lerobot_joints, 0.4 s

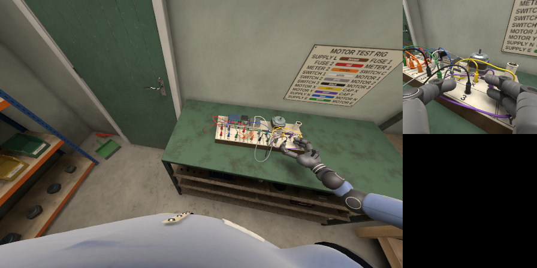R joints 63 81 -119 117 40 -4 153, 676 -416 91, 88 43 -21, 45 -89 2, 59, tips 0 -39 165, 15 39 168, -15 47 169. Torso joints 786. Base. Camera 129 5 755, 60 12 -79, 19 -98 -1
{"j1.pos": 63.2, "j2.pos": 81.2, "j3.pos": -119.2, "j4.pos": 117.4, "j5.pos": 39.8, "j6.pos": -3.8, "j7.pos": 152.8, "grip.pos": 39, "thumb_x.pos": 0.0, "thumb_y.pos": -38.8, "thumb_z.pos": 164.5, "index_x.pos": 15.2, "index_y.pos": 39.1, "index_z.pos": 167.9, "middle_x.pos": -15.2, "middle_y.pos": 47.1, "middle_z.pos": 168.9, "t1.pos": 785.7, "forward.pos": 0.0, "left.pos": 0.0, "turn_left.pos": 0.0}

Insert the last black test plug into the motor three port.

{"j1.pos": 63.6, "j2.pos": 93.6, "j3.pos": -116.5, "j4.pos": 126.3, "j5.pos": 32.1, "j6.pos": -1.0, "j7.pos": 151.3, "grip.pos": 40, "thumb_x.pos": 0.0, "thumb_y.pos": -40.4, "thumb_z.pos": 166.4, "index_x.pos": 15.2, "index_y.pos": 40.1, "index_z.pos": 169.0, "middle_x.pos": -15.2, "middle_y.pos": 44.3, "middle_z.pos": 170.1, "t1.pos": 785.8, "forward.pos": 0.0, "left.pos": 0.0, "turn_left.pos": 0.0}
